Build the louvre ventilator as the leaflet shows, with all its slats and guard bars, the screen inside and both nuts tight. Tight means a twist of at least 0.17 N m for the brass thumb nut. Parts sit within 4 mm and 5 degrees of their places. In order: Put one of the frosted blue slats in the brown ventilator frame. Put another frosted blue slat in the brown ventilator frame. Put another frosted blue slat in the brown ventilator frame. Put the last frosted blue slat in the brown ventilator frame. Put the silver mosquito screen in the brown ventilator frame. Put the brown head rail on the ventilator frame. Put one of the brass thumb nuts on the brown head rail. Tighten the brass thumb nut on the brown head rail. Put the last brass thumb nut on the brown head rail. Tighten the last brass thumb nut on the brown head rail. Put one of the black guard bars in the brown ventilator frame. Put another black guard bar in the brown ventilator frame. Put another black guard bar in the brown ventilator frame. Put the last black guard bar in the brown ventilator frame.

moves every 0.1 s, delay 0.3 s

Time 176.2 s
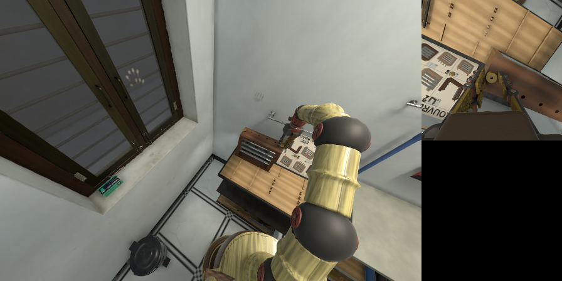C550 R615687390499600501400499501031e578568304

R499499498500438500500
R500499498500438500500
R500499499500439499500
R500498499501439499500
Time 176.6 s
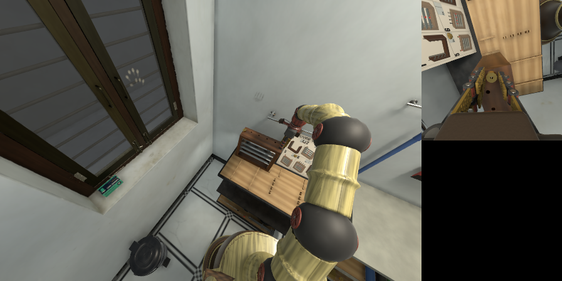C550 R615687390499600501436500423031e578568303

R499498499501438500500
R499498498500438500500
R500499498500439499500
R500498499500439499500
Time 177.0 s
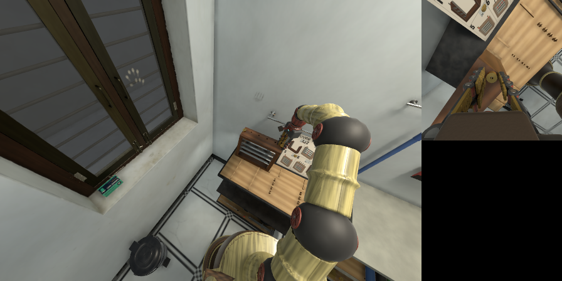C550 R616687390499600501520501402031e578568303

R500498499500438500500
R499498499500438500500
R500499499501439500500
R500499499501439499500
